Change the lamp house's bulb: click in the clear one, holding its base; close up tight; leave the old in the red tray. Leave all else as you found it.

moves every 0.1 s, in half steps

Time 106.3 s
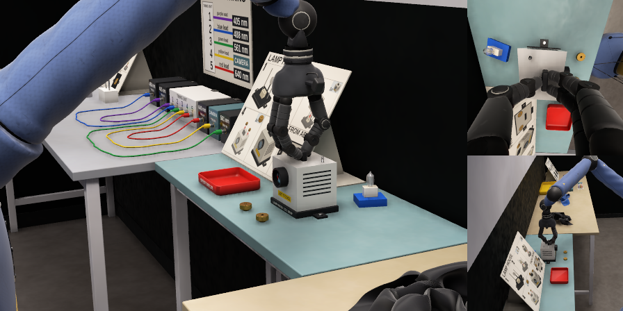C515 R527602640500600500407500462006t500484676i515513678m485513677e488493536

R496486502i500480491
R496474502
R498458501
R497444499
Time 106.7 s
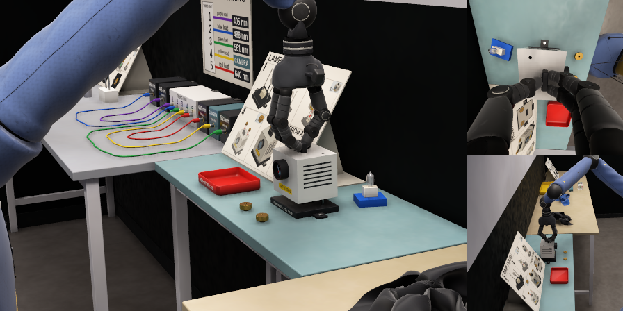C515 R527598640500600500408500462006t500485675i515513678m485513677e487491536

R496422500
R496402502e458458514
R498390501e437442522
R501392493e426436525
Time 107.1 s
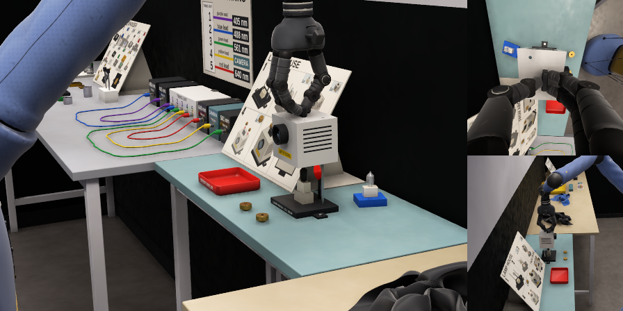C515 R527579639500600500407500462006t500485675i515513678m485513677e477482538

R520420463e448456499
R541458429e484482468
R556486406e504496449
R559496402e507500447
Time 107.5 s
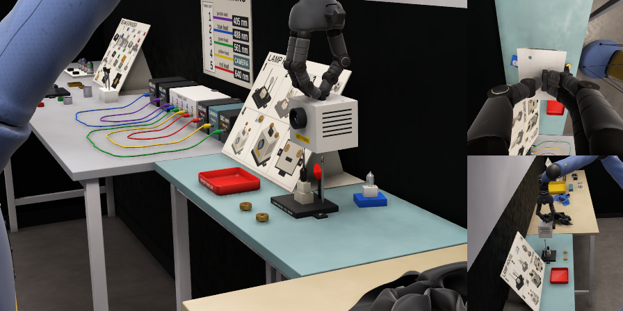C515 R537568623500600501407500462005t500485675i515513678m485513677e471475531

R554496406e507502450
R551496408e507502454
R551504408e509506455
R550518411e518514455
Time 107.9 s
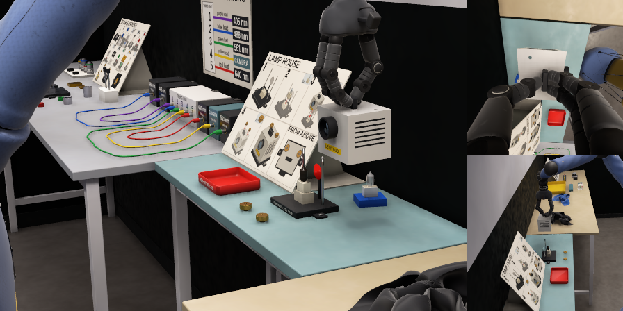C515 R548570603500600501408500462005t500485675i515513678m485513677e472475520

R538550437e538536455
R521584465
R506600490
R499600498
